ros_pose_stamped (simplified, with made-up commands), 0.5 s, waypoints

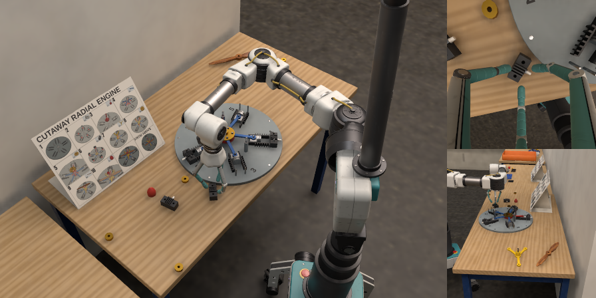R 474 -108 54, 0 0 -100, -97 -26 0, 44, tips 0 -28 200, 25 14 200, -25 14 200. Base. Camera 273 819 1346, 12 -64 -76, -99 -17 -1
pose: {position: {x: 0.4741, y: -0.1083, z: 0.0539}, orientation: {x: 0.793, y: -0.609, z: -0.002, w: 0.001}}
gripper: {position: 0.0442}
thumb: {thumb_x: 0.0000, thumb_y: -0.0284, thumb_z: 0.1995}
index: {index_x: 0.0247, index_y: 0.0142, index_z: 0.1998}
middle: {middle_x: -0.0249, middle_y: 0.0141, middle_z: 0.1999}
base: {forward: 0.0000, left: 0.0000, turn_left: 0.000}

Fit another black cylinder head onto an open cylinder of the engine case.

pose: {position: {x: 0.4737, y: -0.1093, z: 0.0340}, orientation: {x: 0.793, y: -0.609, z: 0.000, w: -0.001}}
gripper: {position: 0.0447}
thumb: {thumb_x: 0.0000, thumb_y: -0.0286, thumb_z: 0.2000}
index: {index_x: 0.0250, index_y: 0.0144, index_z: 0.1999}
middle: {middle_x: -0.0250, middle_y: 0.0148, middle_z: 0.2000}
